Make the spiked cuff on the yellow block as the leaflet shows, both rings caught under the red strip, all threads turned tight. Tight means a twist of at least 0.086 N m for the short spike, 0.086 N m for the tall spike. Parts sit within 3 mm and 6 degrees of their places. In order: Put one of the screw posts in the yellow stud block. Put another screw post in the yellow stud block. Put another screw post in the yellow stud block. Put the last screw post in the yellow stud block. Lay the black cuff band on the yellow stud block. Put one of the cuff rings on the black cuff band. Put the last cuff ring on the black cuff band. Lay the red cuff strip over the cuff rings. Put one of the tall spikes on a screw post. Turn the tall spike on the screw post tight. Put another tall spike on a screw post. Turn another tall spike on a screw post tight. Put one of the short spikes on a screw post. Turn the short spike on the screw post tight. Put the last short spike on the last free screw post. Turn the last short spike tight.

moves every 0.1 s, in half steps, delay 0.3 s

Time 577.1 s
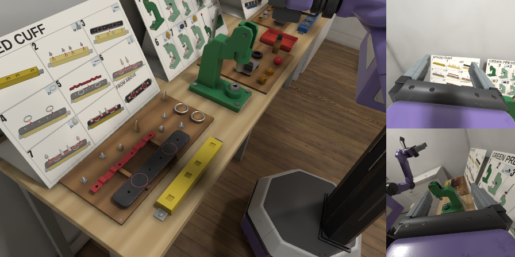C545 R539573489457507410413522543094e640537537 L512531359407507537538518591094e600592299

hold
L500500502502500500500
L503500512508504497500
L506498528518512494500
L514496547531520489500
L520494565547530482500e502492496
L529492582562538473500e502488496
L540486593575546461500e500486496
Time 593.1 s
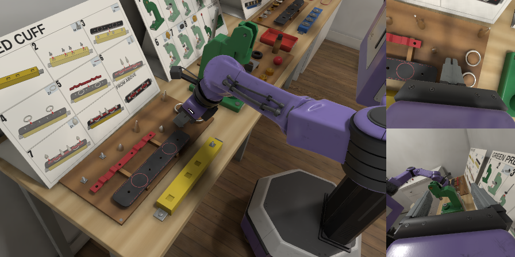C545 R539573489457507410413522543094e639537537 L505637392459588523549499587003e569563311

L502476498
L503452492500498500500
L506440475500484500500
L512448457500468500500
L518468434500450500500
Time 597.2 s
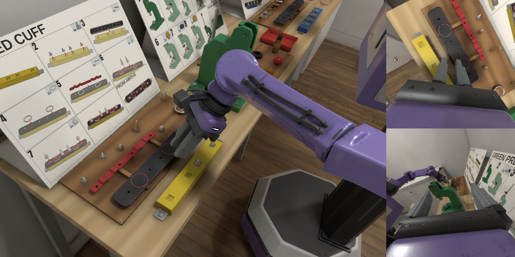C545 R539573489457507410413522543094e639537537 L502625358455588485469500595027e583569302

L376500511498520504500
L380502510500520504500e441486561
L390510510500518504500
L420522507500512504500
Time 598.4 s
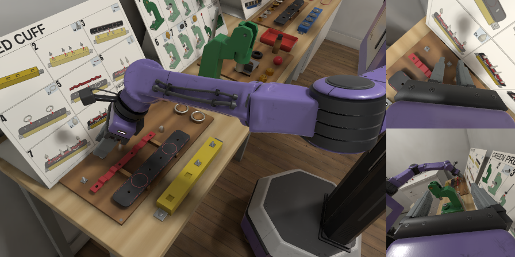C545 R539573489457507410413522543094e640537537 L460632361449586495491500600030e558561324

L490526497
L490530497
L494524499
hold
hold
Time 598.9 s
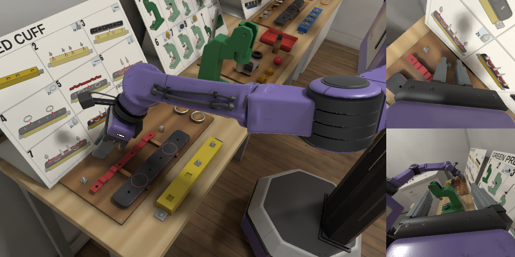C545 R539573489457507410413522543094e640537537 L460634361449586495491500600022e558561325

L500500500
hold
hold
L500500500500498500478
hold
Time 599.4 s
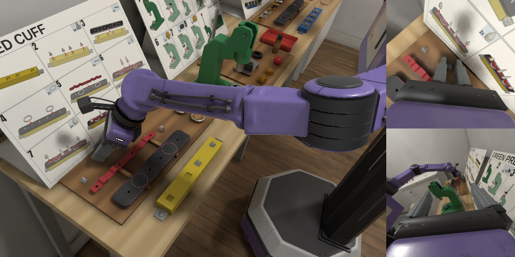C545 R539573489457507410413522543094e640537537 L459637361449586495491500600022e557562326

hold
hold
hold
hold
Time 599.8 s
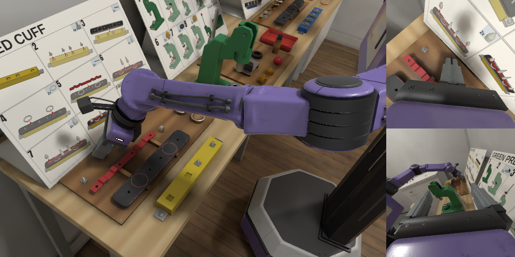C545 R539573489457507410413522543094e640537537 L459637361449586495490500599004e557562326

L502478500
L508454497
L532438493
L559438487
L588458478500498500500
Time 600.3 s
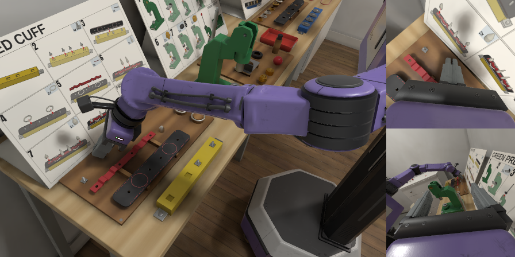C545 R538573489457507410413522543094e640537537 L459635361449586495490500599004e557562326

L608480473
L618496470500496498500
L620502470
L620502471500496498500
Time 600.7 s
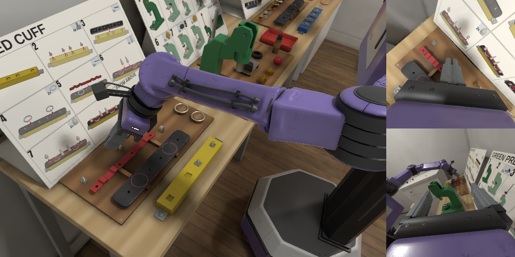C545 R539573489457507410412522543094e639537537 L470626358449586495489500599004e564560317

L620502471
L616504472500496498500
L606508475e593548466
L581522481
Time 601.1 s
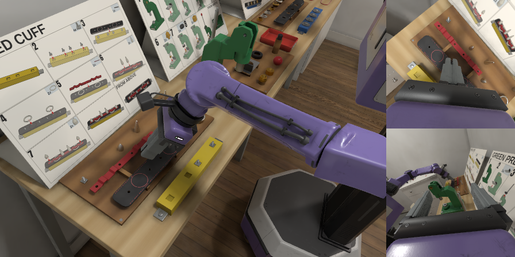C545 R539573489457507410412522543094e639537537 L491625353449586494488499599004e580567303

L551534488
L524534494
L510526497
hold
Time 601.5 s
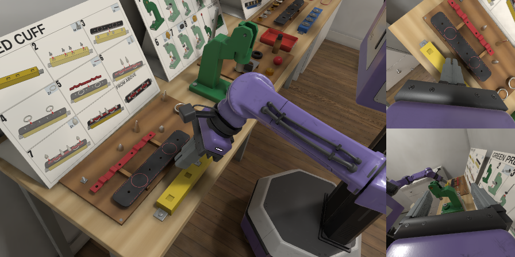C545 R539573489457507410412522543094e639537537 L507627349449586494486499599004e597576296

L502506500
hold
hold
hold
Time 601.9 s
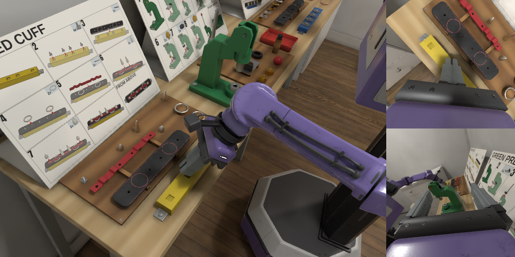C545 R538573489457507410413522543094e640537537 L510631348450586493486500599004e599578296

L500504498500498500500
L500508498
L500512500
L500512500
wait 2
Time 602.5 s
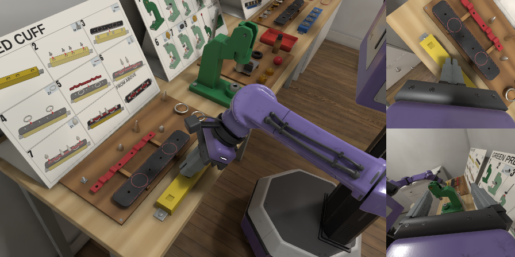C545 R539573489457507410413522543094e640537537 L510633348450586493485500599004e599577296

hold
L500500500498500500517
hold
hold
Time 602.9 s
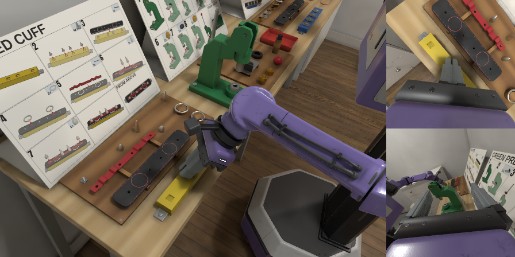C545 R539573489457507410413522543094e640537537 L510634348450586493485500599004e599577296

hold
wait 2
L498478500
L490456499500500500510
L460448497500498500500
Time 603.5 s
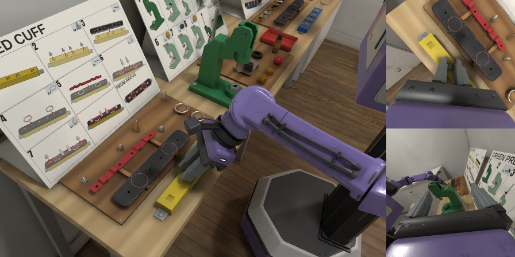C545 R539573489457507410413522543094e640537537 L510634348450586492485501599021e599577296

L425456494500494500500
L395474493500492502500
L379488490500492502500
L375496489500492502500
